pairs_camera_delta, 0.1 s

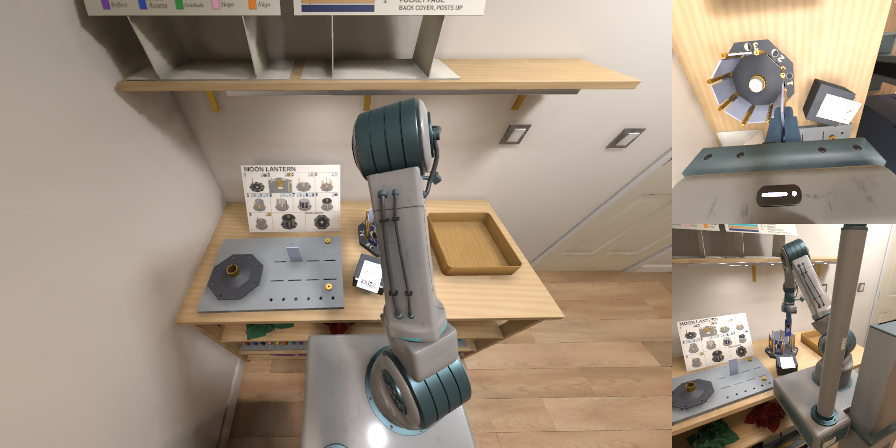R 216 -48 789, 0 66 75, 2 75 -66, 2. Base. Head -1 49. Camera 812, 0 -66 -75

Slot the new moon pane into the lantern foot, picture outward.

position x=+0 y=+0 z=+0 rotation rx=+0.4 ry=-0.4 rz=-0.1 grip=-2 | base forward=+0 left=+0 turn_left=+0.0 | head pan=+0.0 tilt=-0.1
